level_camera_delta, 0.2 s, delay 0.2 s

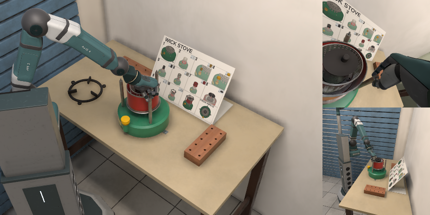R -51 1193 1281, 4 100 1, 98 -4 21, 0, tips 4 36 124, 18 56 125, 7 44 70. Base. Camera 1427, 0 70 71, 100 0 0

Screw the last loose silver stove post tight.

R500499497500501500508t504495501i504508501m500500499 B500500500
